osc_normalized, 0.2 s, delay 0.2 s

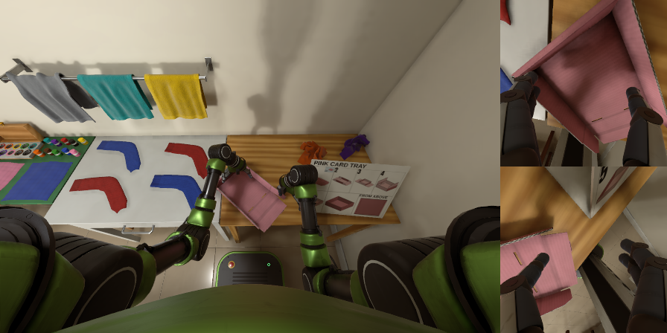R 393 -193 119, -22 -23 -95, -67 -68 32, 105, tips 0 -61 146, 12 61 147, -12 61 146. L 531 69 89, -1 6 -100, 15 -99 -6, 126, tips 0 75 146, 12 -74 147, -12 -74 147. Base. Head 0 57. Camera 103 0 869, 54 0 -84, 0 -100 0

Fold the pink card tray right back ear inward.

[0.000, 0.000, 0.000, 0.000, 0.000, 0.000, -0.67, 0.000, 0.000, 0.000, 0.000, 0.000, 0.000, 0.000, 0.000, 0.000, 0.000, 0.000, 0.000, 0.000, 0.000, 0.000, -1.00, 0.000, 0.000, 0.000, 0.000, 0.000, 0.000, 0.000, 0.000, 0.000, 0.000, 0.000, 0.000, 0.000, 0.000]
